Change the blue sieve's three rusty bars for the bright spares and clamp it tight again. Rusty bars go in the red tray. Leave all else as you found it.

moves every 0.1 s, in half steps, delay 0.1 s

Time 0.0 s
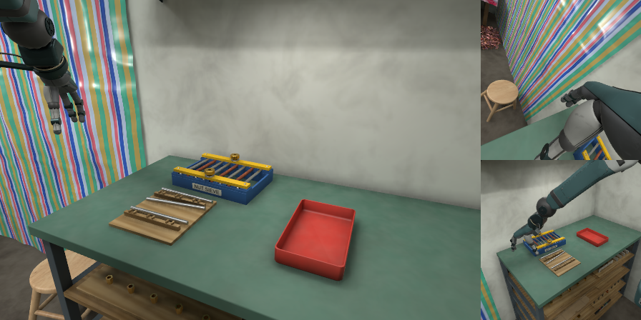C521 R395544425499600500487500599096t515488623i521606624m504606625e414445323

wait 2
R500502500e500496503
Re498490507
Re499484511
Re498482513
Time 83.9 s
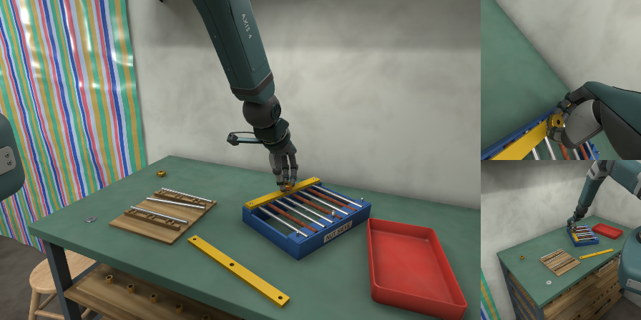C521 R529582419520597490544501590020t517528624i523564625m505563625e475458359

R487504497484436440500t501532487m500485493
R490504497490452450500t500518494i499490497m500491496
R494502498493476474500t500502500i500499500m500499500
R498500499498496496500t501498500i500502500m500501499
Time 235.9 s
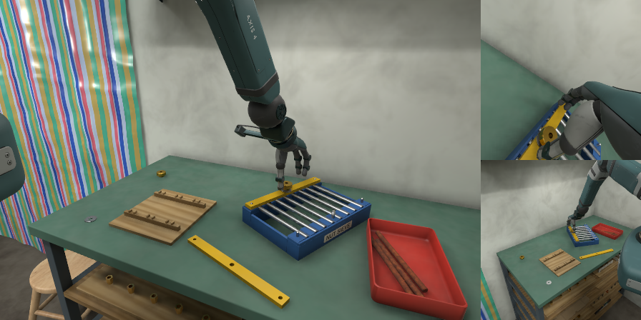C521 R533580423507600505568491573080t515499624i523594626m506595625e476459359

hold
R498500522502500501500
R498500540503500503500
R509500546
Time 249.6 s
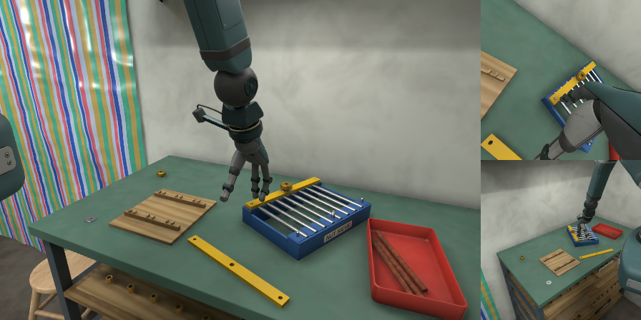C521 R501575389478594474563534569096t515488623i524605625m506606625e468437350

Ri499501500m500493500
Ri496501499m498467495
Ri493501499m499444473
Ri493501499m500448457
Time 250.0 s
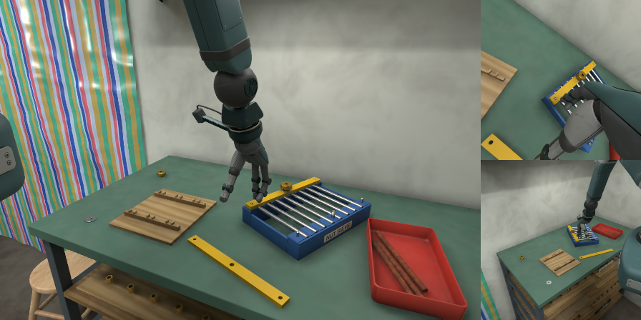C521 R501575389478594474564534569092t515488623i521605624m505585623e468438350

Rm504471460
Rm502493476
Rm500498489
Rm500499494
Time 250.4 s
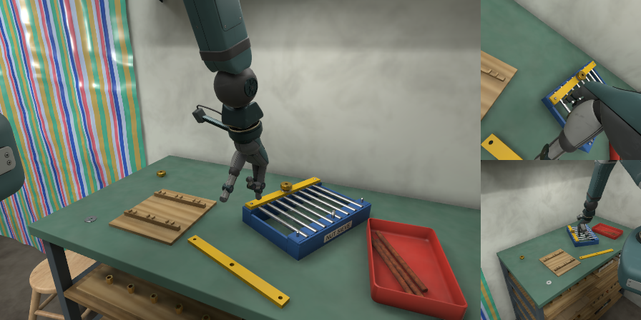C521 R501575389478594474564534569072t515488623i515606623m506545578e468438350

Rm500499497
R501504498
R503518497
R503532497500502500500
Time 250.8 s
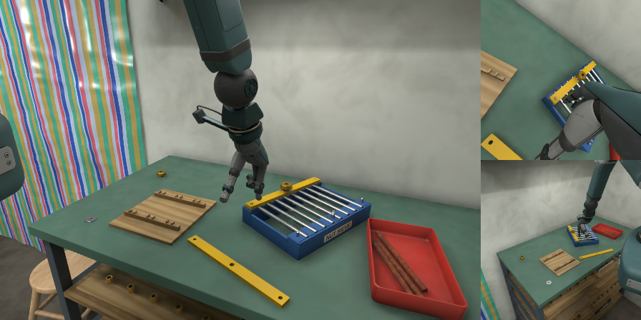C521 R501575389478594474564534569072t515488623i515606623m506544574e468438351

R503538497
R503538497
R501532498
R499524502
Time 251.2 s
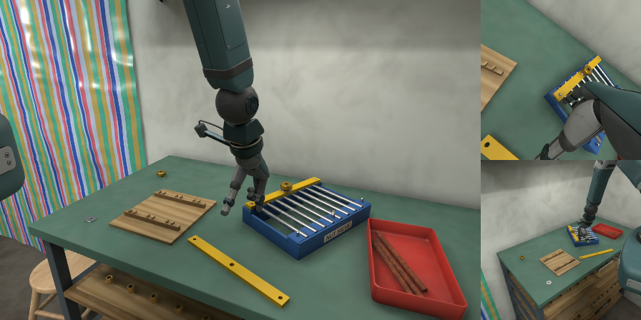C521 R502584388477594474564534569071t515488623i515604624m506544574e472444353

R492514509500498500500
R486504517500494500500
R482500522500492500500
R477500531500492500500i504503500
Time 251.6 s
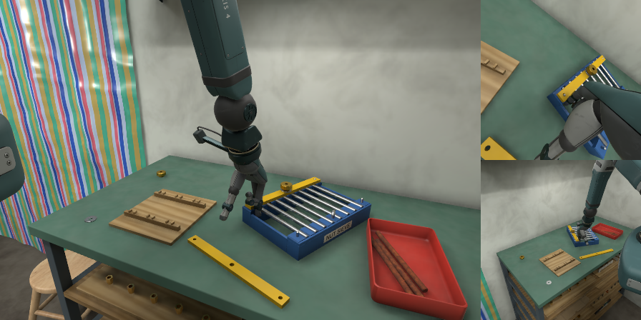C521 R500585389478594474563534570071t515488623i511604624m506544574e472446354

R473500540500490500500i506503500
R468500549500486500500i508503500
R468500551498486499500i508502500
R470500553500486500500i509502500
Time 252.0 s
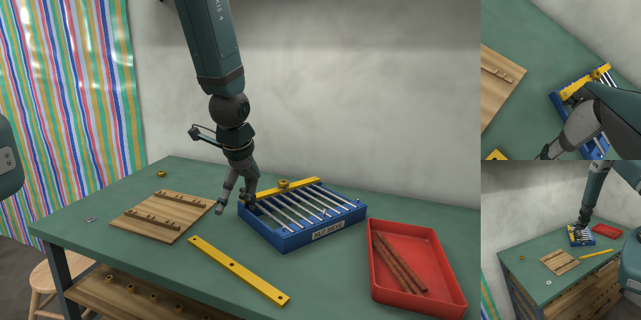C521 R497585396479594473560534573071t515488623i511605623m506544574e469446357

R470500558500484500500i511503500
R467500566498484499500i511505499
R468500570500484500500i511507499
R475500571500486500500i510508498
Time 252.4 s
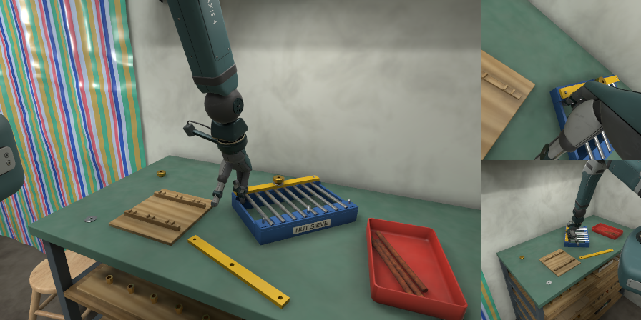C521 R493585405481594471554535577069t515488623i514601625m506544574e466449362

R480498574500486500500i509509497
R482498578500488500500i507510497
R486500579501488498500i506511496
R490500578501490498500
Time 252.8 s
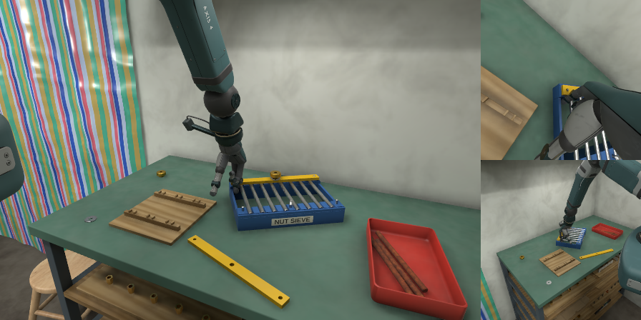C521 R491585420483594470548535580070t515488623i518603625m506544574e462454368

R496500577501492498500i505511496
R498500581501492498500i505514495
R502500579i504513495
R507498570500494500500i503511495
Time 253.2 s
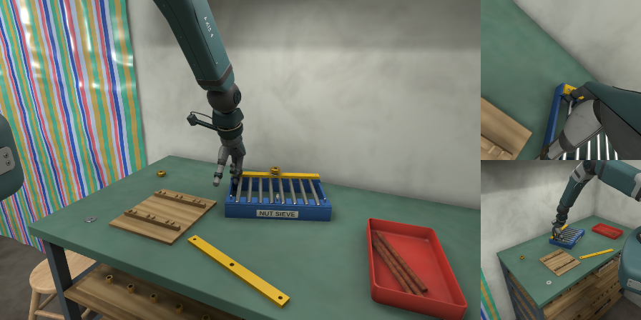C521 R492585432484594469545535582070t515488623i518603625m506544574e461460371

R511498566i503510496
R513500563501496498500i502508497
R516500562501496498500i501510497
R515500554i501507498
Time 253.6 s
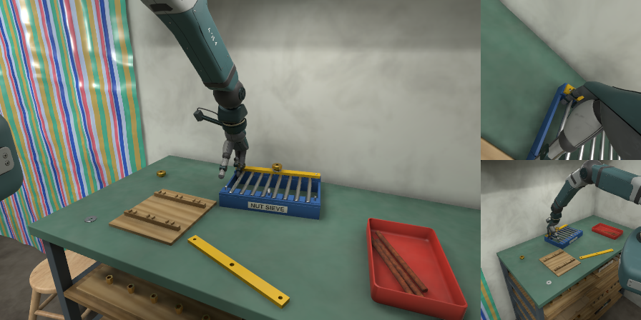C521 R494585443484594469544535583069t515488623i518601624m506544574e460469374

R513500547i500509498
R514500540i501511497
R506500521i501513497
R502500504
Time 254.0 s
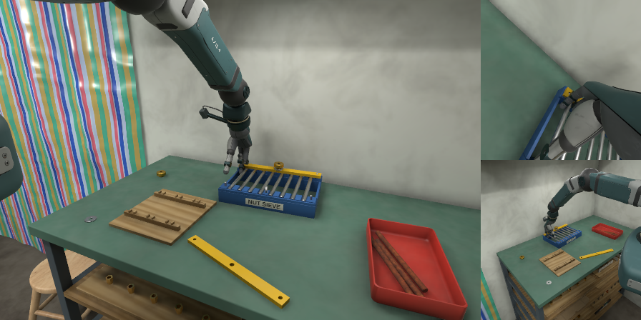C521 R497585450484594469543535583064t515488623i516591627m506544574e461477375

Ri501514497
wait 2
Ri500507498
hold
Ri500505498
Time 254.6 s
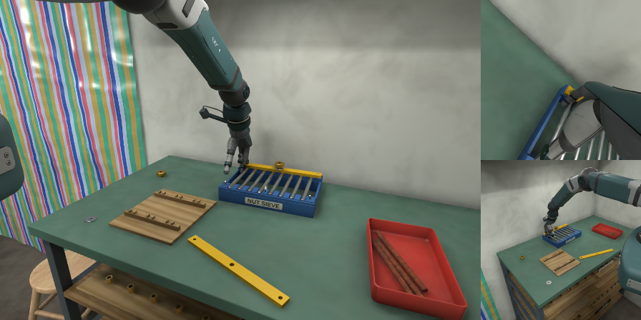C521 R497585449485594469543535583068t515488623i516599625m506544574e461477375

hold
Ri500504499
Ri500503500
Ri500501500
hold
Ri500499500
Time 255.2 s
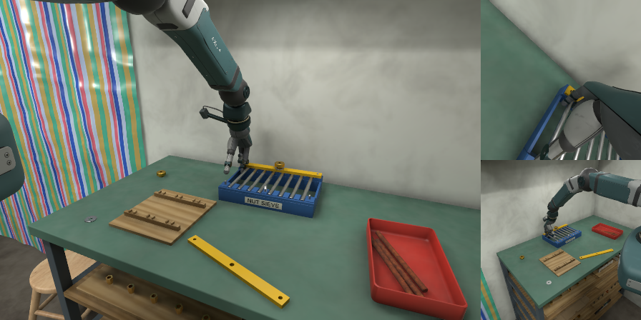C521 R497585450485594469543535583068t515488623i516599625m506544574e461477375

hold
Ri500499500
Ri500498501
Ri500502500
Ri499506499
R498500496i499507498
R491500485i500506498
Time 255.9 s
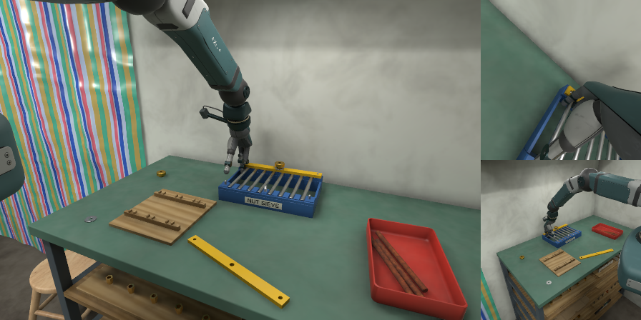C521 R497585450485594469543535583069t515488623i515601625m506544574e461477375

R488502474
R486502467
R484502466
R484502466i500503499
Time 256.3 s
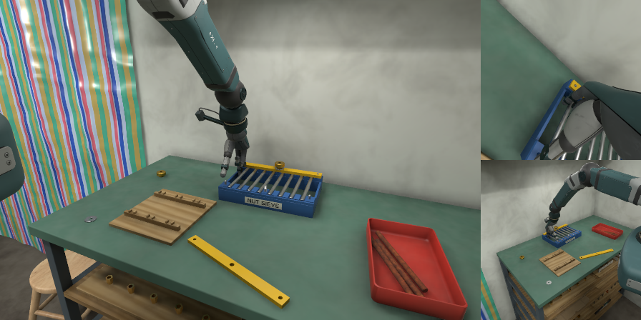C521 R494586444485594469543534583070t515488623i516602625m506544574e460472375

R484502469
R484502484
R482500500500498500500
R475500511500494500500
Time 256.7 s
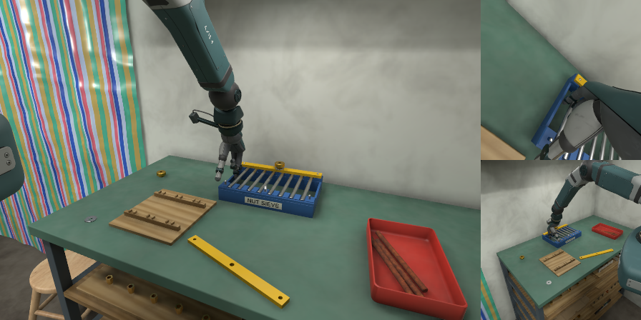C521 R491586440485594469543534584071t515488623i515604624m506544574e460466374

R469500516500492500500
R460500524500492500500i504502500
R449500531500490500500i506502500
R442500533500488500500i507502500
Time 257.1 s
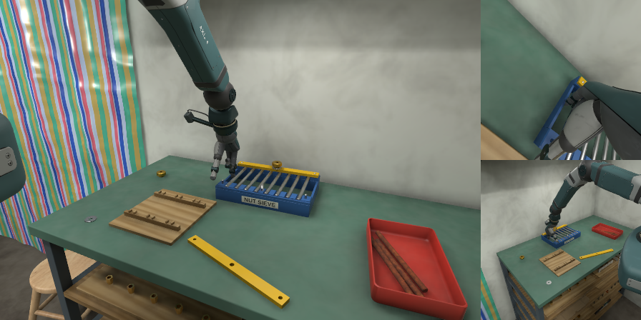C521 R487586442486594469540534585071t515488623i510604623m506544574e458466375

R441500534500486500500i508502500
R441500534500486500500i509503500
R439500536500486500500i510504500
R438500537500486500500i510505499
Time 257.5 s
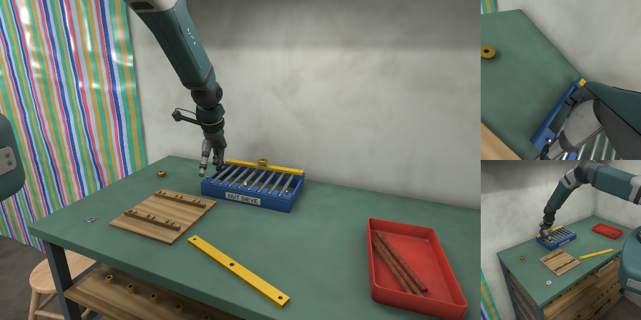C521 R478586448488594468535534587070t515488623i512603624m506544574e453467377

R440500538500486500500i510505499
R443500538500488500500i509505499
R444500537500488500500
R446500534500488500500i507507498
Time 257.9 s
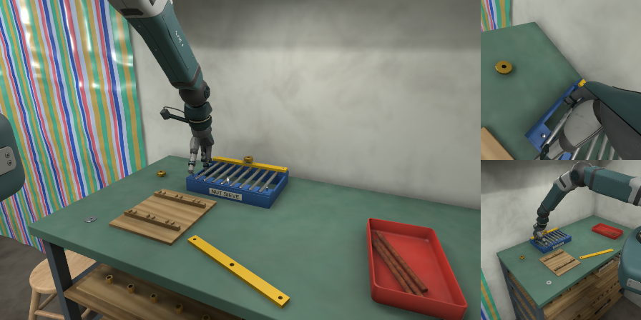C521 R469586454490594467529534589071t515488623i516603625m506544574e448470380

R449500533500488500500
R456500528500490500500
R464500522
R483502512
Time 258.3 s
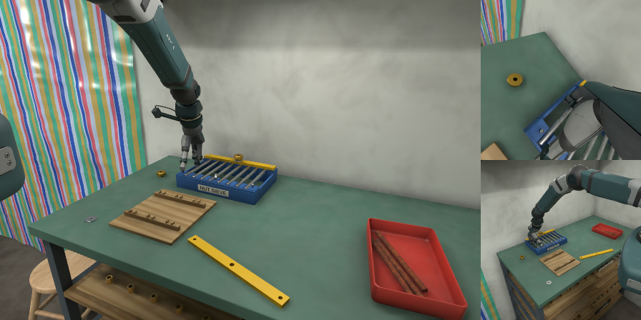C521 R462586459492594466524535591072t515488623i516606624m506544574e444473382

R500502503500498500500
R503500500
Ri504504499
Ri501503499
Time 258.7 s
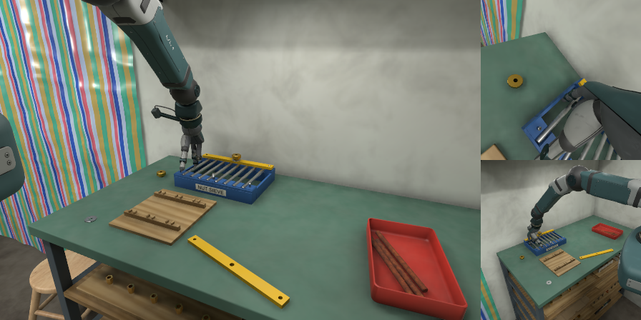C521 R462586459492594466524535591073t515488623i521608623m506544574e443473382

Ri500502499
R496494502i499501499
R496472502i499501500
R501446498500500500500i500501500
R514432486500504500500i500500501
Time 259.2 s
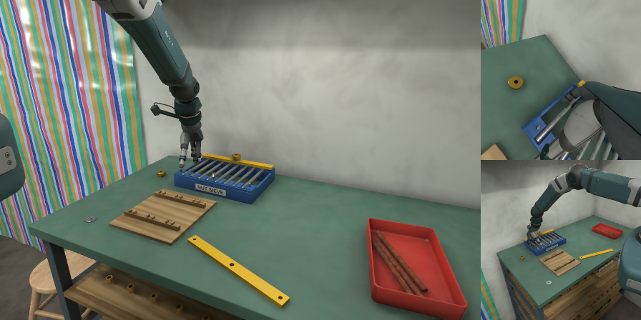C521 R462583459492594466524535591073t515488623i519609623m506544574e443472382

R531436469500506500500i497497501
R551460448497510500500i496497501
R565484434496514502500
R575498425496518502500
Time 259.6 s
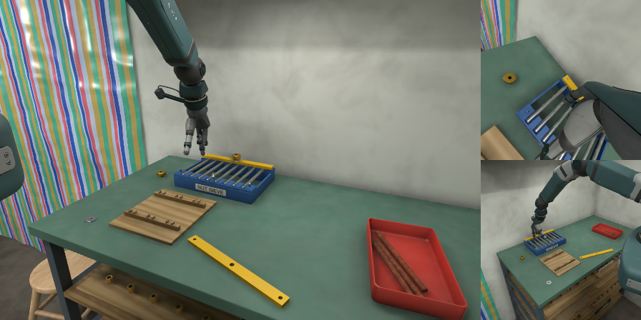C521 R471572450489594466530535589072t515488623i516606624m506544574e448457376

R579500423496520502500
R581500421496520502500
R579500423496520502500
R581500421497520500500
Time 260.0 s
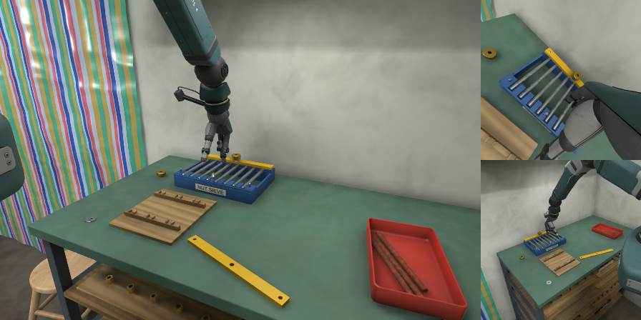C521 R485572436484593466541538583072t515488623i515606624m506544574e454453371

R581500421497520500500
R579500420496520502500
R578500422496520502500
R579500420496520502500
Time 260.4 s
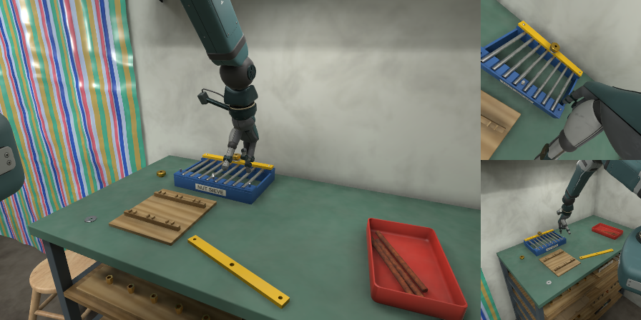C521 R500572420478592467552540576072t515488623i515606624m506544574e463449364

R582500420499522502500
R582500420499522502500
R579500420497522503500
R579498420497522503500
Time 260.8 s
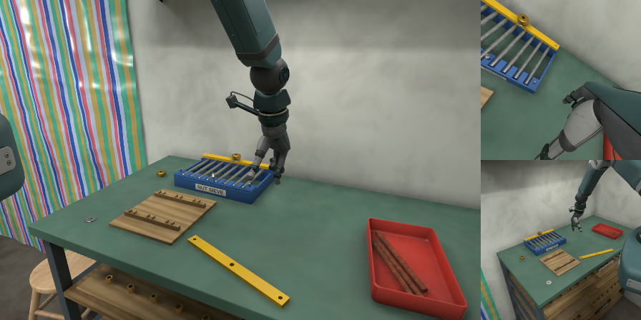C521 R518572402471591470564542565072t515488623i515606624m506544574e474448354

R579500420497522503500
R579500420499522502500
R579500420499522502500
R578500419497520503500
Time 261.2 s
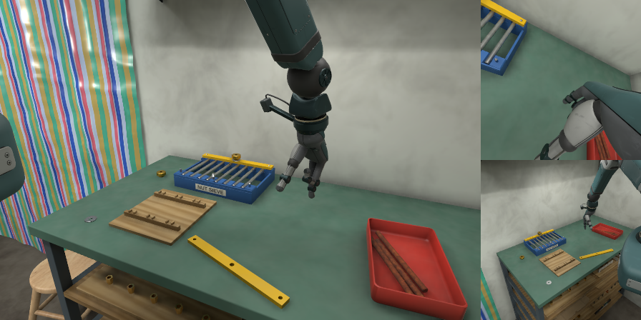C521 R534572386465590474573544553072t515488623i515606624m506544574e482449345

R578500419497520503500
R579500420497520503500
R578500419499520502500
R574500423499520502500
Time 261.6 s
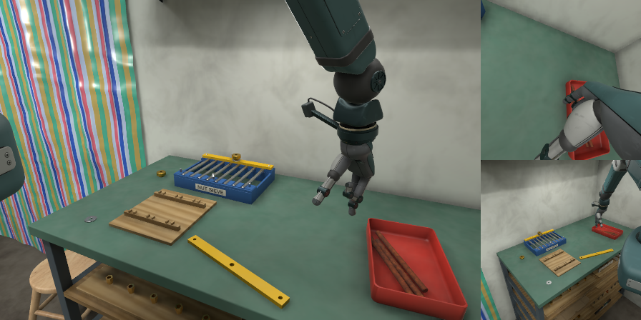C521 R548572372460589477578546543072t515488623i515606624m506544574e488453338

R563500433499516502500
R539500459499510502500
hold
R501500498
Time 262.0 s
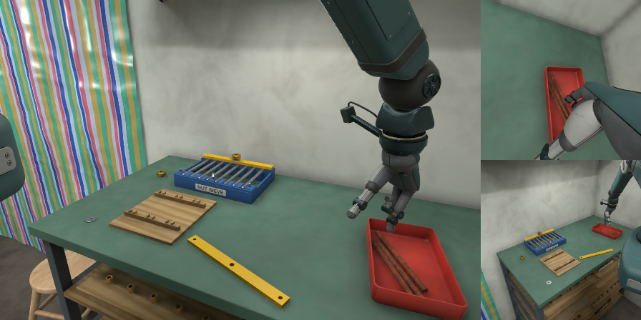C521 R558572361456588481581548535072t515488623i515606624m506544574e494458331

hold
R500504500
R499520504500498500500
R496538507
